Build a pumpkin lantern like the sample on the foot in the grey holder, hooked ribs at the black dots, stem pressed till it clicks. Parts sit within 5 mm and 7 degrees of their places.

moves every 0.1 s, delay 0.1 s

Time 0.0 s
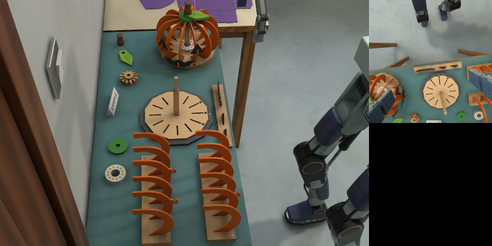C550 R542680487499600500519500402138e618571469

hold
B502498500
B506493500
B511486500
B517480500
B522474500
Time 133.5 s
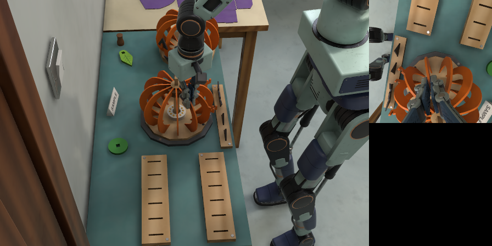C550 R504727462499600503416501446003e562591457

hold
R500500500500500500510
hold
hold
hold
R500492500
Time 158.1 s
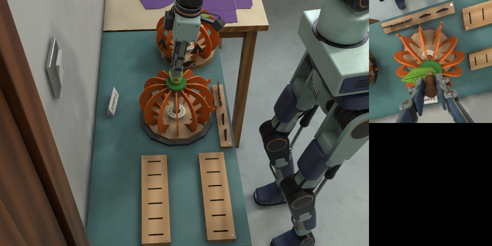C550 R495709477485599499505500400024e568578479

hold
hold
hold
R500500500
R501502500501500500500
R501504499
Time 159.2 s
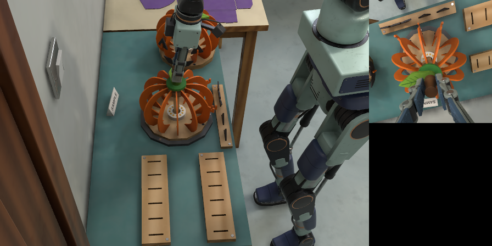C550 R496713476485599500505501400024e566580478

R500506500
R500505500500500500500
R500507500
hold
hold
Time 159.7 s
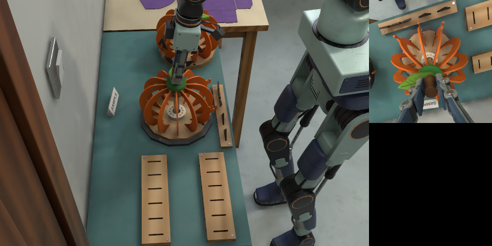C550 R496715476485599500504501400024e565581478

hold
R501502500
R501500500
R501499500
hold
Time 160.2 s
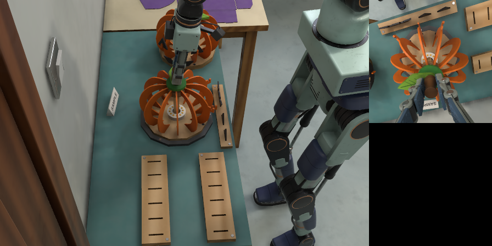C550 R496715476485599500504501400024e565581478

hold
hold
R500499500500500500518
hold
hold
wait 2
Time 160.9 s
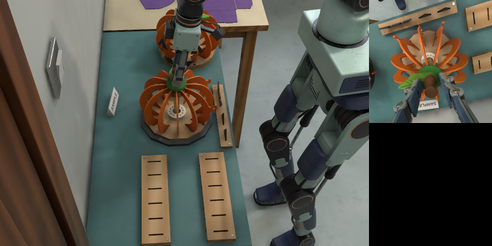C550 R496715476485599500504501400042e565581478

hold
R500488500
R500467500
R506459498501493499500
R516470496503480498500
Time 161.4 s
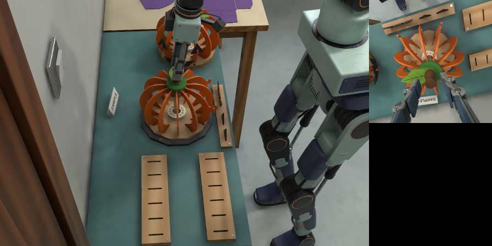C550 R496706476485599500506501400042e569578479

R524491494504469497472
R528510493504463496500
R529521493504461495500e499500499
R530525493504460495500
R531527493503460496500
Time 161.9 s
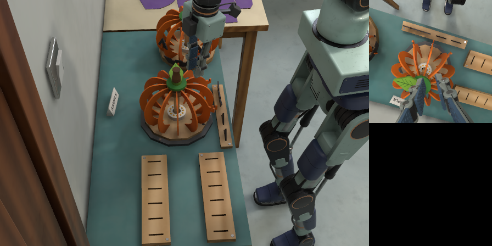C550 R511708472492600500569506428014e576574483

R531527493502461496500
R530530493502461496500
R530537493501460496500
R526544494500466496500
R519549496500475497500
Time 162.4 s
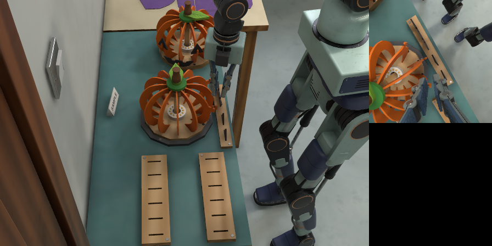C550 R527727468499600500600501492014e566579481

R512544497500485499500
R506532498
R502518500500499500500
R500508500
R499503500
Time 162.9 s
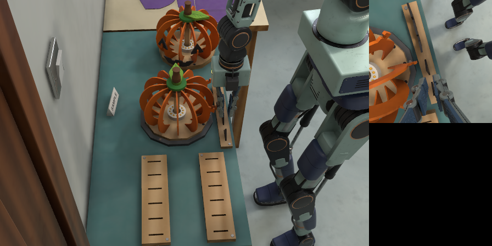C550 R530743468500600500600500505014e553588476

hold
hold
hold
R500506502
R500513503
R499518503500499501500
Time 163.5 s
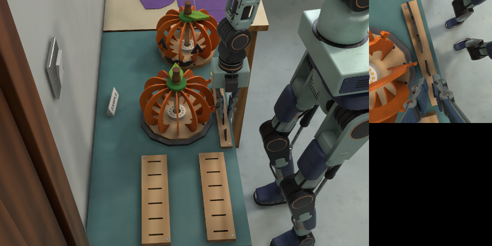C550 R530745468500600500600500505014e550591476

R499518501
R500516500
R500513500
R500507500
hold
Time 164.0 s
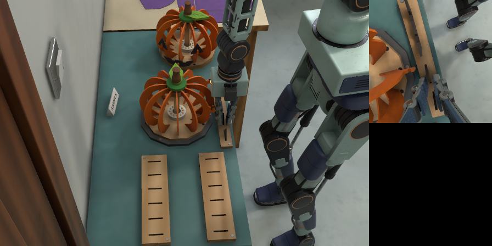C550 R530753469499600500600501506014e545596474

hold
R500500500500500500486
hold
hold
hold
hold
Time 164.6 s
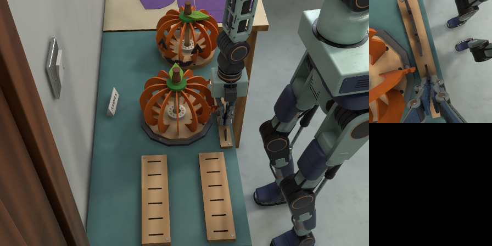C550 R530753468499600500600501506003e545597473

hold
R500495501
R500491501
R500487500
R500485500
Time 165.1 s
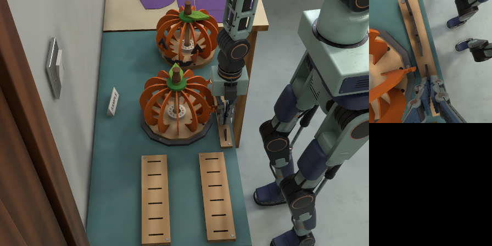C550 R530751469499600500600501506003e546595474

R500482501
R499478503500498499500
R497468506500495499500
R495460510500492500500
R492457518500486500500e533474528
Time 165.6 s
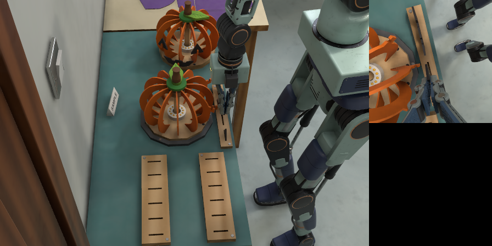C550 R529737471499600500599501511003e559583483

R488462526500480499500e527480531
R485477532500476499500e512490529
R484494534500475499500e497500525
R489506525500481499500e489505517
R493509515500489500500e489506508
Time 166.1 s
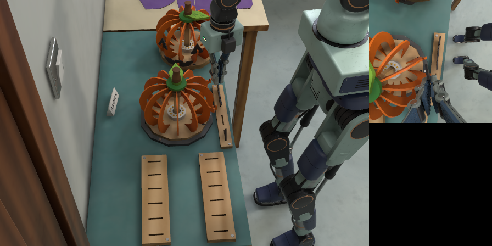C550 R523724486500600500588500548003e564579497

R497507506500495501500
hold
hold
hold
R500501500501500500500
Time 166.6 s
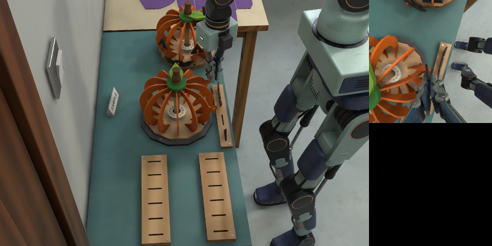C550 R521727488500600500584501554003e562579497

R498502501502500500500
R497503501502500501500
R498503501
R500502501
R500502500
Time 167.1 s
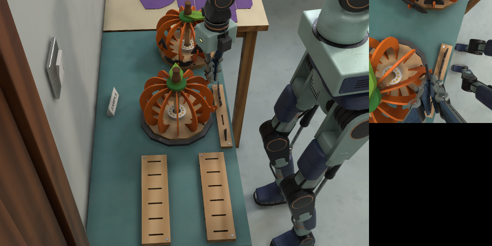C550 R521728489499600502584500554003e561580495

R500503500
R500504500
R500505500
R500506500
R500505500
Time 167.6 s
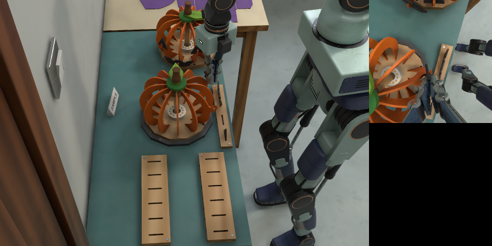C550 R521730489499600502584500554003e559581495

R500505500
R500505501
hold
R500501500
hold
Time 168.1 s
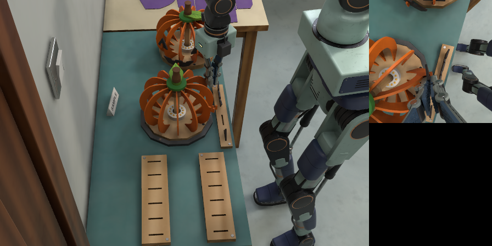C550 R521732489499600502584500554003e557583495

hold
R500500500501500500510
R500500500501500500506
R500500500500500500500
R500500500
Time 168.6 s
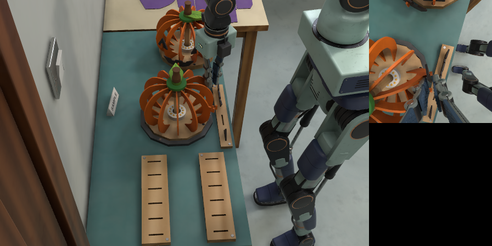C550 R521732489499600503584500554012e557583494

R500496500
R500478500
R501461496500501500500
R507465479500509500500
R512480459499517500503
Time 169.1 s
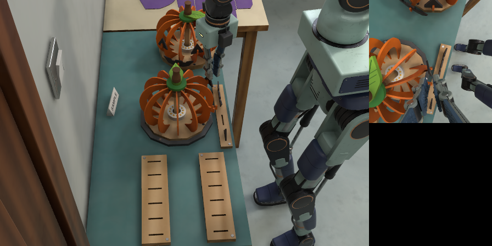C550 R521721487498600502586500552012e565578496

R515496446499521500500
R516507444499522499500
R515522450499521499500
R513535457499518500500
R510542470499513500500
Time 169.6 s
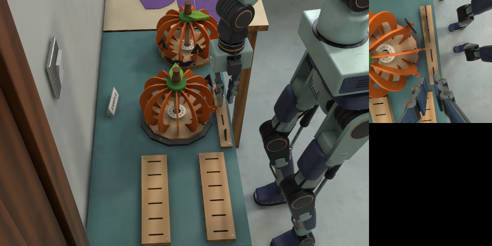C550 R529725460499600502599500516015e568578482

R506541481499508500500
R502532491
R501522497
R500512500
R500505501
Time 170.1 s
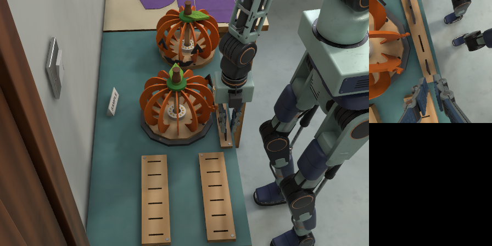C550 R531742453500600501600500506015e556589468

hold
R500500500
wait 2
R500507501
R499514502
R499518502
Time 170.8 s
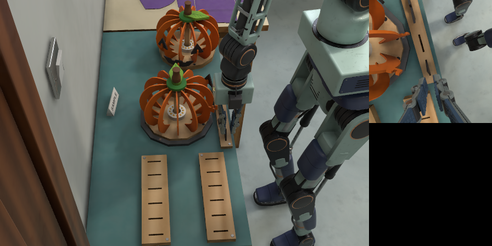C550 R531745453500600501600500506015e553592467

R500518502
R500516501
R500512500
R500507500
hold
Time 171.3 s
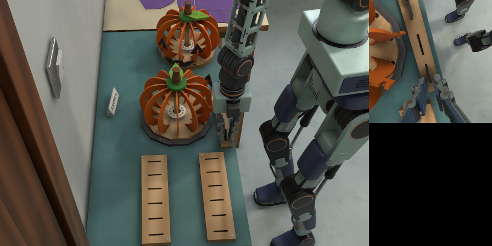C550 R531752453500600501600500506015e549597464

hold
R500499500499501500485
hold
R500500500500500500500
hold
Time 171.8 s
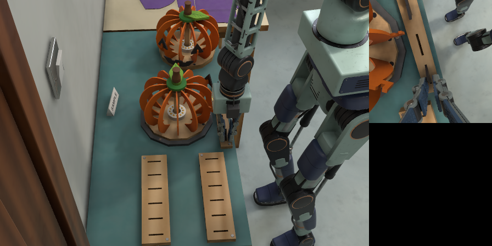C550 R531753454500600500600500505004e548598464

hold
hold
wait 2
R500496500
R500491500
R500487500
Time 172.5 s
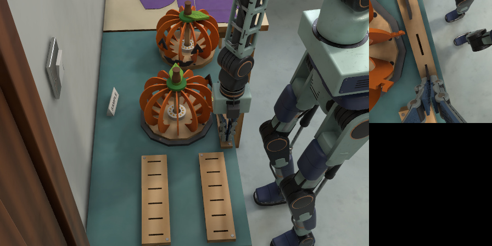C550 R531752453500600500600500506003e549596465

R500485500
R498480501500503500500
R495473502500506500500
R489461505500512500500
R484453508500519500500e530473519
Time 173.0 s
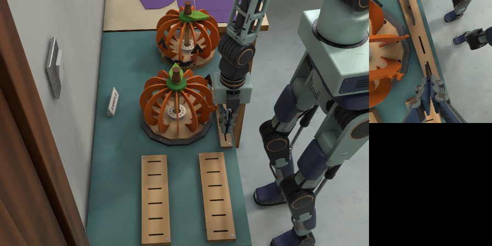C550 R530742454499600500600501501003e555589470

R479458511500526500500
R476471511500529500500
R480491509501523499500
R487506506501515500500
R494509503500507500500
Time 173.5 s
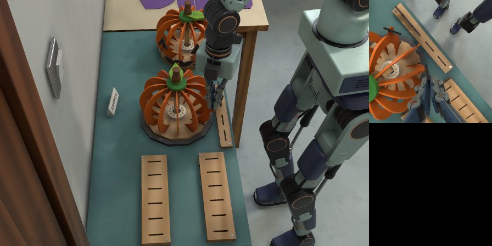C550 R520724459500600500592500460003e564581476

R498504501
hold
hold
hold
R500501500
R501502501501500499500
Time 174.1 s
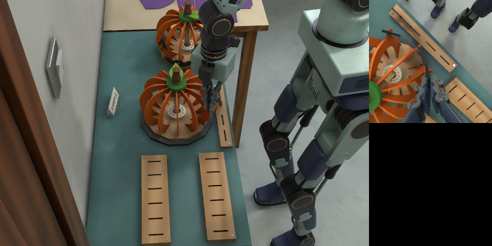C550 R518727460500600500589500454003e562583475

R501502501
R501502500
R500502500
R500503500
R500504500
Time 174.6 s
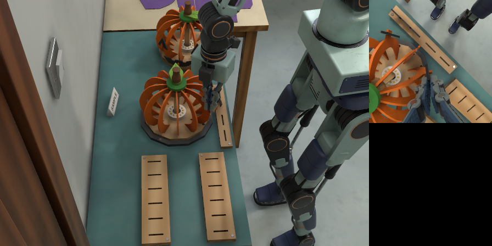C550 R519728460501600501589500454003e561584475

R500504500
R500505500
R500505500
R500505500
R500505500
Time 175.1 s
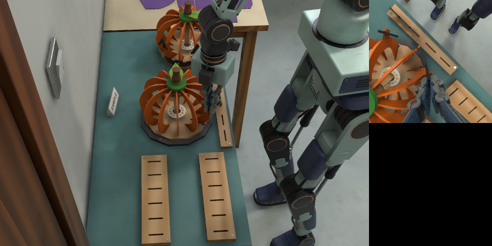C550 R519730460501600501589500454003e559585474

R500504500
hold
R500501500
hold
hold
hold
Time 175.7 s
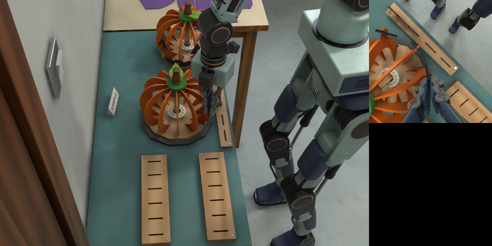C550 R519732460501600501589500454003e558586474

R500500501500500500510
R500500500500500500506
R500500500
hold
R500488500
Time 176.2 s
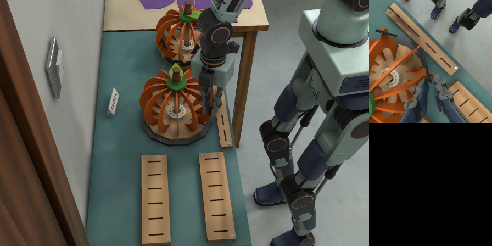C550 R519732460501600501589500454012e558586474

R499468500
R501459504500508500500
R503467511500522500500
R504478517501532500503
R505486519501536500500
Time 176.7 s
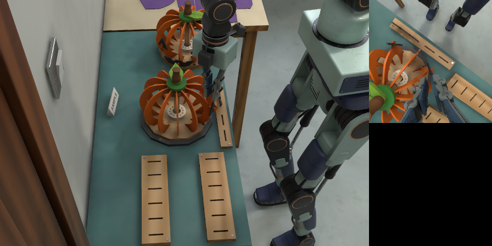C550 R519716465501600501573500432012e571577479

R505492519500537501500
R505495520500537501500
R504496520501537500500
R504498519501537500500
R504499518500537500500
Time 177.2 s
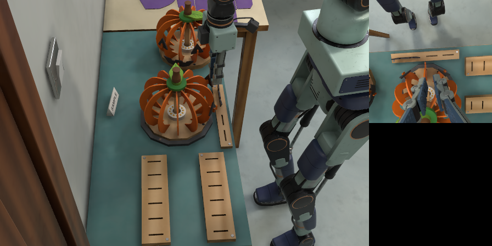C550 R522713475500600501512501401015e576574481

R505500519500537500500
R505501520501537500500
R505502520501537501500
R505505519500537501500
R505508519500537501500
